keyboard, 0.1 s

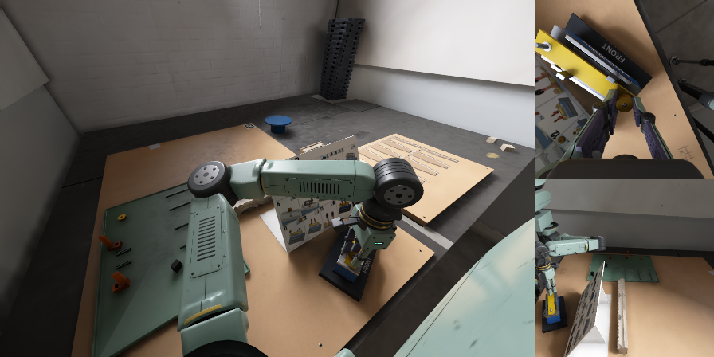R 226 452 252, 0 100 0, 0 0 -100, 24. Base. Camera 577, 0 62 79, 100 0 0

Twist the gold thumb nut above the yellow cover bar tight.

> x11
